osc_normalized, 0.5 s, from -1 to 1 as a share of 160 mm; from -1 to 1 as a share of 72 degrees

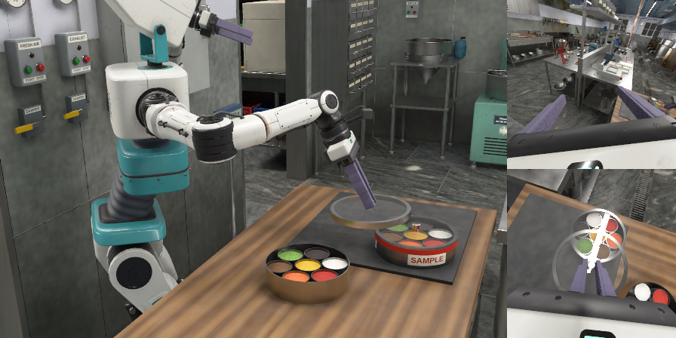R 496 -504 125, 38 -25 -89, -54 -84 1, 19. L 415 231 454, 87 -35 -35, -26 -93 27, 128. Base. Camera -122 -1672 637, 26 91 -31, 96 -28 -3

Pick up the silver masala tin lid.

[-0.662, -0.325, 0.002, 0.001, -0.007, -0.084, 0.86, 0.000, 0.000, 0.000, 0.000, 0.000, 0.000, -1.00, 0.000, 0.000, 0.000]
